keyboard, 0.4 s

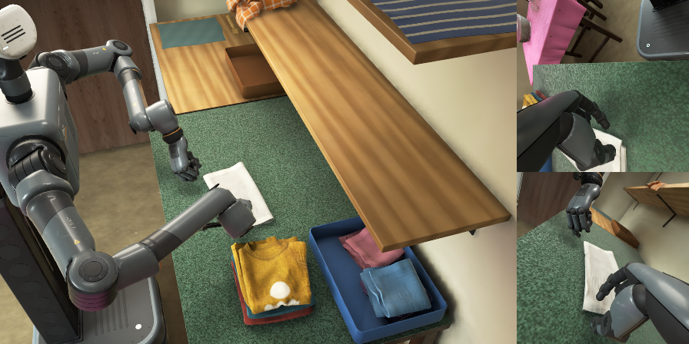R -82 1024 878, -3 99 15, 5 -15 99, 14, tips 17 26 124, 25 68 125, 6 44 75, -13 41 66. L -215 1024 1109, 57 77 28, 13 -42 90, 13, tips 17 -26 123, 25 -67 124, 6 -44 75, -13 -40 67. Base. Camera 1070, -1 68 73, 100 2 0

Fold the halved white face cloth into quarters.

R> a16 r38 s14 k3 l2 z14 thumb 0 -9 0 index 1 9 0 L> d7 r13 w3 k6 q7 j6 z13 thumb 0 9 0 index 1 -9 0
